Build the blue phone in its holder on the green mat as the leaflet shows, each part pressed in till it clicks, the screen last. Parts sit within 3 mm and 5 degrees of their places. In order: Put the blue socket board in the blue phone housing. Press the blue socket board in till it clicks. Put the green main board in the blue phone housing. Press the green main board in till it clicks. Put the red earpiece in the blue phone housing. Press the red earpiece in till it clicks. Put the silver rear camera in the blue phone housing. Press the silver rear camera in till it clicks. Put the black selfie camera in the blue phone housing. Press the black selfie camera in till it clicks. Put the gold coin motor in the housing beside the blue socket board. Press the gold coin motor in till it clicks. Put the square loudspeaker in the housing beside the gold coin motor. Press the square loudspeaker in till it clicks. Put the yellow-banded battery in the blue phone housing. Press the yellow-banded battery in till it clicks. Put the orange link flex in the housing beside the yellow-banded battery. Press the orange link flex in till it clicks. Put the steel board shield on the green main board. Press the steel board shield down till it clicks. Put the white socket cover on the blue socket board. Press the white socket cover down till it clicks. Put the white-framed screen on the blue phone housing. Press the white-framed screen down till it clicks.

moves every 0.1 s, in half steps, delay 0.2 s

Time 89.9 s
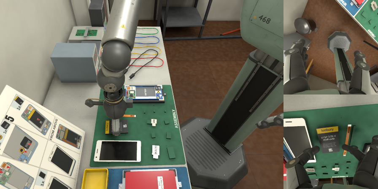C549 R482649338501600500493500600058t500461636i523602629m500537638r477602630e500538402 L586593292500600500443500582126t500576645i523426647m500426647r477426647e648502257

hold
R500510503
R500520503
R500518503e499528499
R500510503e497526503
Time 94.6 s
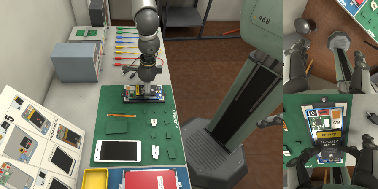C549 R509650383500600500495500600048t500465632i523587641m500532631r477589640e497541446 L586593292500600500443500582126t500576645i523426647m500426647r477426647e648503257

R501504501
hold
hold
hold
Rt500502499m500498500r500502498
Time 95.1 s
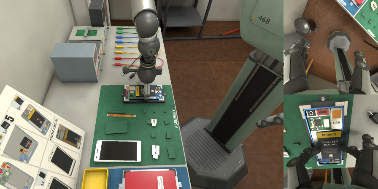C549 R509652383500600500496500600049t500465632i523587641m500532631r477589640e497542446 L586593292500600500443500582126t500576645i523426647m500426647r477426647e648503257

Rt500499500m500499500r500501500
Rt500499501m500501501
Rt500499502m500501502
Rt500499502m500502503
Rt500499502m500503503r500499501
Rt500498502m500505505
Rm500505505
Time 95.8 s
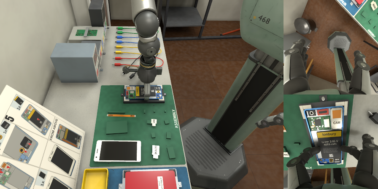C549 R509651383500600500496500600050t500464633i523587641m500532633r477589640e497541446 L586593292500600500443500582126t500576645i523426647m500426647r477426647e648503257

Rt500499502m500506506r500501500
Rt500499501m500507505
hold
Rt500499500m500508504
R502504504m500509504
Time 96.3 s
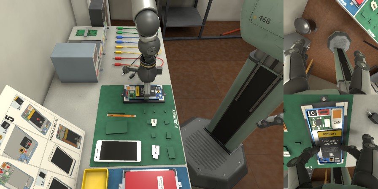C549 R509651382500600500496500600051t500463636i523587641m500532636r477589640e497541445 L586593292500600500443500582126t500576645i523426647m500426647r477426647e648503257

R502496504t500499499m500510504
R502494504t500499500
Rt500499501m500509502
Ri500507495m500499499r500507495
Ri500511492m500496498r500509493
Rt500500499i500512491m500495498r500507495
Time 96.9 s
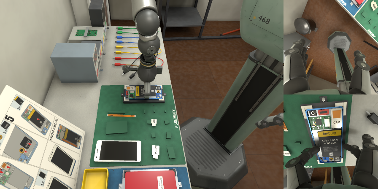C549 R509650383500600500496500600062t500462636i523587641m500541640r477588640e497541446 L586593292500600500443500582126t500576645i523426647m500426647r477426647e648503257

Ri500510492
R501498499i500507495r500504497
R502498483506500500500r500504496
R502500466511500500500i500502498r500504496
R503500456514500499500r500504497
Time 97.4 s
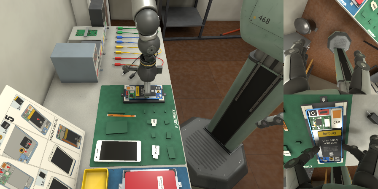C549 R509650383500600500496500600058t500461636i523600631m500537638r477596635e497541446 L586593292500600500443500582126t500576645i523426647m500426647r477426647e648503257

R503502459513500501500r500507494
R503510476509500503500r500508493
R503520494r500504496
R503524503r500503497
R503528503499500499500
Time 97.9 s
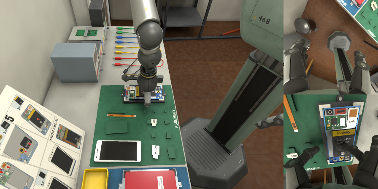C549 R509651373500599511496489599058t500461635i523602629m500537637r477600632e496541428 L586593292500600500443500582126t500576645i523426647m500426647r477426647e648502257

R503526503
hold
Rm500498506r500504496
Rm500497507
R503516503t500502498m500492500r500503497
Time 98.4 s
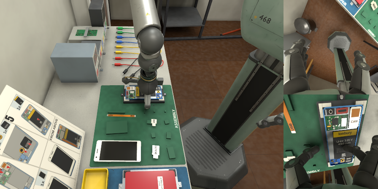C549 R509653373499599513496487599060t500461636i523602629m500539633r477600632e496542425 L586593292500600500443500582126t500576645i523426647m500426647r477426647e648503257

R503502503t500505493m500489498
R503484503493502499500t500509494m500486498
R500470500493514499500t500511495m500485498
R497464497494528500500t500509498m500490499
R493474490496550502500
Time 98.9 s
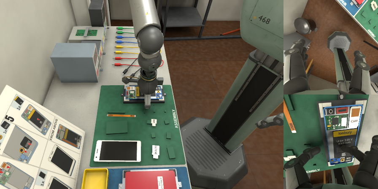C549 R510652373500599512496488599047t500466631i523602629m500531632r477599632e496542426 L586593292500600500443500582126t500576645i523426647m500426647r477426647e648503257

R487486485496572502500t500504500m500495499e500498506
R485494484497582500500t500506501m500495500e500506503
R484498482499584501500t500504501
R485500484499586501500t500504500m500497500
R487498482497586503500t500503500
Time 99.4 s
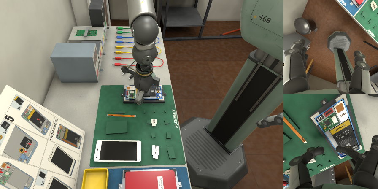C549 R507646370504600507547492588026t500475629i523602629m500520630r477599632e496540430 L586593292500600500443500582126t500576645i523426647m500426647r477426647e648502257

R485498484499586504500t500504500
R485500484500588503500t500501499m500497499r500503497
R487498482500586503500t500506496i500498502m500488494r500501499e498510496
R487500482499586504500t500502499i500501500m500500501r500504497e498506493
R485498481500586506500m500503501r500503498e500512492 Le497502500
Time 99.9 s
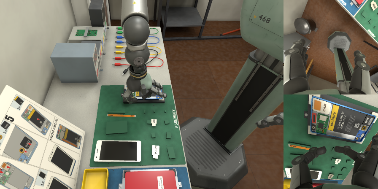C549 R503646365506600502596494527019t500480629i523602629m500516630r477599632e496545432 L586593292500600500443500582126t500576645i523426647m500426647r477426647e648502257

R487500482502586504500t500500502r500504496e499516486
R488500483501586501500e499512486
R487496482500588503500r500503497e499494480 Le497498500
R488498483503586503500r500502498e499498475
R487498482503586503500e502506477
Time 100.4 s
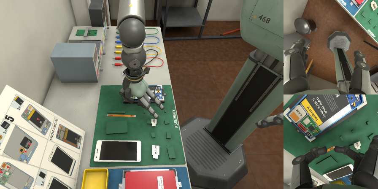C549 R498646359503600499586497448016t500482629i523603629m500516630r477599632e496548430 L586593292500600500443500582126t500576645i523426647m500426647r477426647e648502257

R488508483503584503500e500516473
R488516483501578501500e500506470
R492522488501560501500r500503498e503504476
R496522493500540500500e501508479
R500514500500520500500r500504496
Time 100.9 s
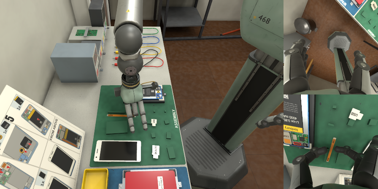C549 R495648354500600500524500403017t500482629i523603629m500517630r477598633e496549423 L586593292500600500443500582126t500576645i523426647m500426647r477426647e648502257

hold
hold
hold
R500516500
R500532500
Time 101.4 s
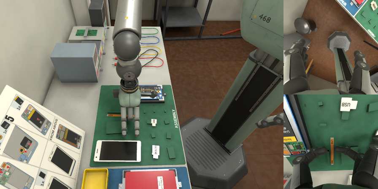C549 R494651353500600500505500400017t500482629i523603629m500517630r477602630e496549421 L586593292500600500443500582126t500576645i523426647m500426647r477426647e648502257

R501530501
R501516501
hold
hold
Rt500503500m500497500
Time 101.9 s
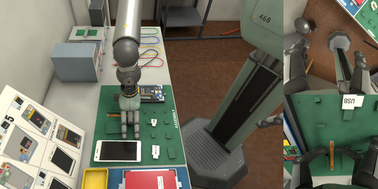C549 R494657353500600500505500400016t500482629i523603629m500517630r477602629e496553420 L586593292500600500443500582126t500576645i523426647m500426647r477426647e648502257

Rt500505500m500495500
hold
Rt500504500m500496500
Rt500503500m500496500
Rt500503500m500496500
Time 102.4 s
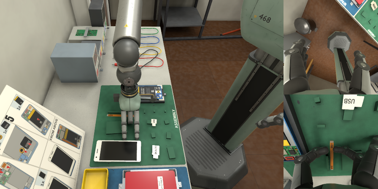C549 R494657353500600500505500400008t500486629i523603629m500513630r477602629e496553420 L586593292500600500443500582126t500576645i523426647m500426647r477426647e648502257

Rt500503500m500496500
Rt500504500m500496500
Rt500500499i500499501m500499499
Ri500497503m500497498r500497503
Ri500495504r500496504
Rt500502499i500495504m500496499r500494505
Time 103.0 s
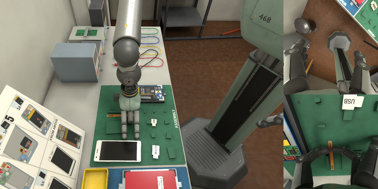C549 R494657353500600500505500400003t500489629i523603629m500509631r477602629e496553420 L586593292500600500443500582126t500576645i523426647m500426647r477426647e648502257

Ri500496504m500497499r500494505
Ri500494505
Rr500494505
R502496504i500497502
R500490506
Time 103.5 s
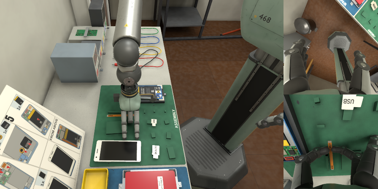C549 R494657353500600499505499400003t500488629i523599632m500509631r477599632e496553421 L586593292500600500443500582126t500576645i523426647m500426647r477426647e648502257

R500480503r500498501
R501468501
R509460505
R522458518i500504497r500497502
R541466535
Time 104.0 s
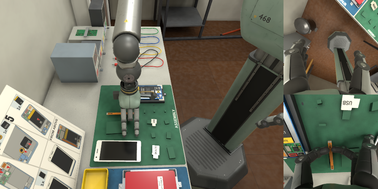C549 R494653353500600500505500400003t500488629i523592638m500509631r477594636e496551422 L586593292500600500443500582126t500576645i523426647m500426647r477426647e648502257

R566482553e499480543
R582496565500502500500e500474541
R586500569e500486544
R571510558
R551526542
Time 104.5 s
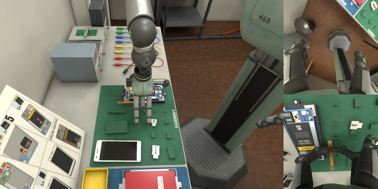C549 R507646364500600500505500400003t500488629i523594637m500509631r477592638e496545431 L586593292500600500443500582126t500576645i523426647m500426647r477426647e648502257

R531524523
R513512509
R503502503500502500500
hold
hold
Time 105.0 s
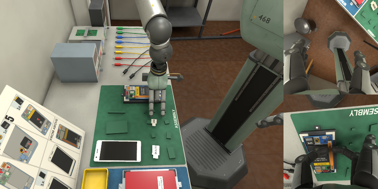C549 R519651373500600500504500400003t500488629i523594637m500509631r477591638e496548437 L586593292500600500443500582126t500576645i523426647m500426647r477426647e648502257

R501504501
R500508503500498500500
R500508503
hold
hold
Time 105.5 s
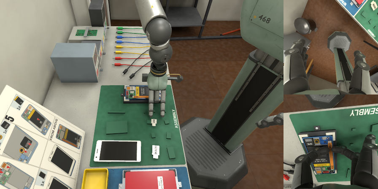C549 R519652373500600500504500400003t500488629i523594637m500509631r477591638e496549437 L586593292500600500443500582126t500576645i523426647m500426647r477426647e648502257

R501500501
hold
hold
Rt500502499i500502499
Rt500501500i500501500m500499500
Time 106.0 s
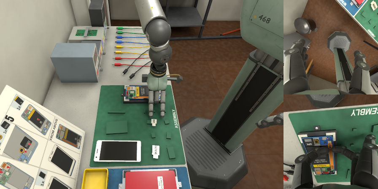C549 R519652374500600500504500400003t500488629i523594637m500509630r477591638e496549437 L586593292500600500443500582126t500576645i523426647m500426647r477426647e648502257

Rt500499500m500501500
hold
Rt500498500m500502500
hold
Rt500496500m500505501
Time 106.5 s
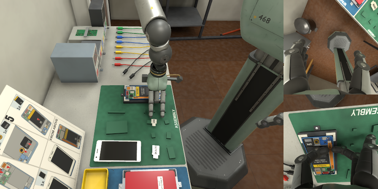C549 R519652374500600500504500400004t500487629i523594637m500509630r477591638e496549437 L586593292500600500443500582126t500576645i523426647m500426647r477426647e648502257

hold
Rm500505500
Rt500499500
hold
R501492501i500503497r500504497
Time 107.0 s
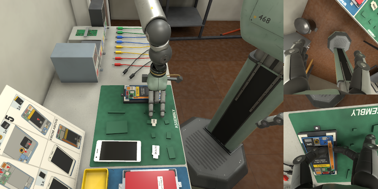C549 R519652374500600500504500400012t500484629i523593637m500514630r477591638e496549437 L586593292500600500443500582126t500576645i523426647m500426647r477426647e648502257

R501486501m500499500
Ri500506496r500506495
Ri500508494r500507495
R501498501i500507494r500506495
Ri500506495r500505496
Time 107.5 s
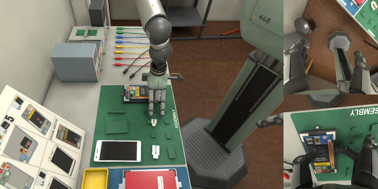C549 R519651374500600500504500400013t500483629i523595636m500514630r477596634e496548437 L586593292500600500443500582126t500576645i523426647m500426647r477426647e648502257

R499498499
R484500493r500504496
R468500487i500501499r500504496
R460502484r500503497
R460502484
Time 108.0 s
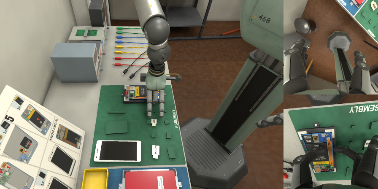C549 R516651373500600500504500400013t500483629i523602629m500514630r477599632e496548437 L586593292500600500443500582126t500576645i523426647m500426647r477426647e648502257

R476510491e498498487
R493516499i500502498r500503498
R501516501
R503518500r500504496
R503516500r500502498
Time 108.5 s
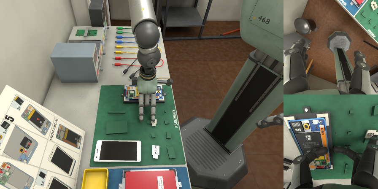C549 R509653370500600500504500400012t500484628i523601631m500514630r477600632e496548435 L586593292500600500443500582126t500576645i523426647m500426647r477426647e648503257

Rt500499504
hold
Rt500498506
R503510497t500495506m500503500
R503496497t500490507m500506501
R503480497t500489506
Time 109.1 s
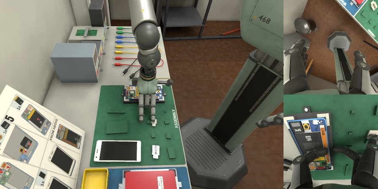C549 R509653370499600501504501400011t500485626i523601631m500514630r477602629e496548435 L586593292500600500443500582126t500576645i523426647m500426647r477426647e648503257

R505466486499488499500t500490505
R507460469499472499500t500496500m500502500
R512472437500450500500t500501498
R515490410500432500500t500503497
R517498393500420500500e511486385
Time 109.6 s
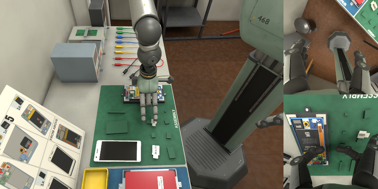C549 R510648366500600500514500401027t500475632i523601631m500520631r477602629e496545432 L586593292500600500443500582126t500576645i523426647m500426647r477426647e649503257

R517500393500416500500
R519496392497414500500
R520498396497416500500
R519498397497418500500e542486397
R516502403500424500500
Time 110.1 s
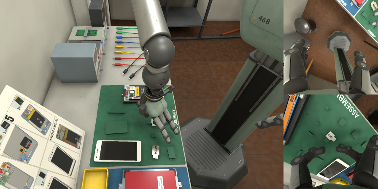C549 R514646338500600500577500436025t500477629i523601631m500520631r477602629e499542404 L586593292500600500443500582126t500576645i523426647m500426647r477426647e648502257

R513516425500442500500
R510532454497462500500
R504526481497480500500
hold
hold
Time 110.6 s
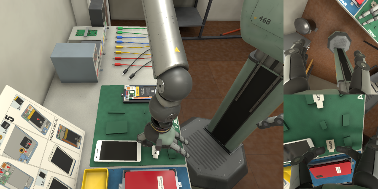C549 R518650316500600501600500491025t500477629i523601631m500520631r477602629e510542382 L586593292500600500443500582126t500576645i523426647m500426647r477426647e648502257

hold
R501508501
R501518501
R500518503
R499510504
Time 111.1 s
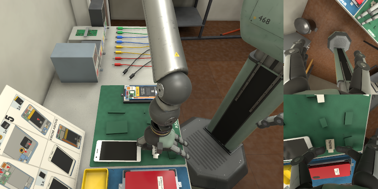C549 R518652315500600500600500494025t500477629i523601631m500520631r477602629e510543381 L586593292500600500443500582126t500576645i523426647m500426647r477426647e649503257

R502504504
hold
hold
R500498503
hold
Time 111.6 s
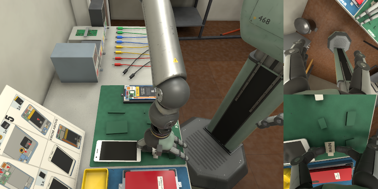C549 R518655315500600500600500494025t500477629i523601631m500520631r477602629e510545380 L586593292500600500443500582126t500576645i523426647m500426647r477426647e649503257

hold
hold
R499498504
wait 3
Rt500503500i500502498m500496500
Rt500505500m500495500
Rm500495500
Rt500504500i500502498m500495500
